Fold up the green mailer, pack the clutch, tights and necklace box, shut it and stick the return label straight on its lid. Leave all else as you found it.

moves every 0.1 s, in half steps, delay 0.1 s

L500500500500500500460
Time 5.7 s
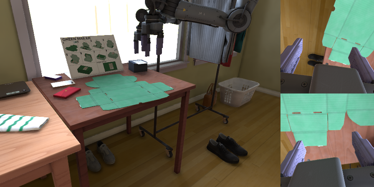C522 R506554542500600500438500578094e561500601 L517539479500600500438500578094e606502472

L510512473498518501460
L526528434497546502460
L538540406496562500460
L538542402494566501460
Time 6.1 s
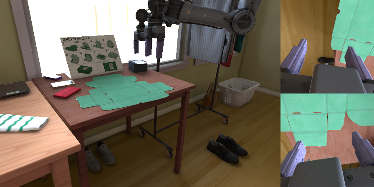C522 R506554542500600500438500578094e561500601 L521543470499600498457501590070e609503471

L536542403495566503460
L538542402495568503460
L536540403494568501460
L536540403494566501460
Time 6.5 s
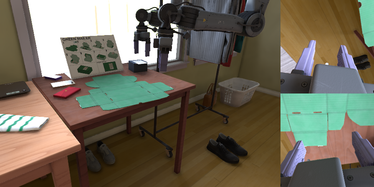C522 R506554542500600500438500578094e561500601 L529552448496600496507504600039e619505469

L537540404495566503468
L537542404495568503500
L536540403494566501500
L536540403494566501500
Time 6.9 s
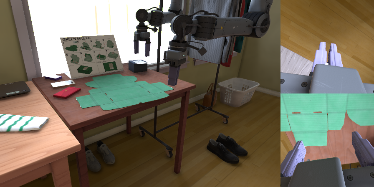C522 R506554542500600500438500578094e562500601 L537561427492600495555508583002e623506466

L536540403494568501500
L537540404494566501500
L536540403495566503500
L535540405495566503500
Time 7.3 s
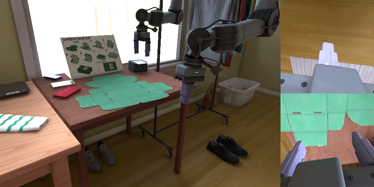C522 R506554542500600500438500578094e562500601 L545570406488599496588512545000e624504454

L528528428497548502500
L512512470498522501500
hold
L500502504
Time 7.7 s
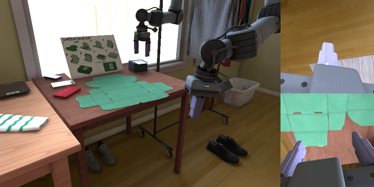C522 R506554541500600500438500578094e562500601 L550575394486599498597514518000e625500440

hold
hold
R501500497
R500502493501502502500e499500498
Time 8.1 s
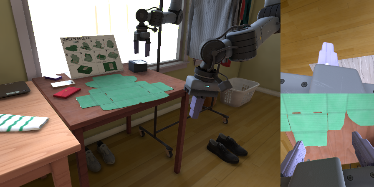C522 R506554541500600500438500578094e561500601 L550575394486599497597514518000e626500440

R499502487503506501500e498502497
R499504482503506501500e495502496
R501504478504508502500e494502494
R503504473504510502500e496502493
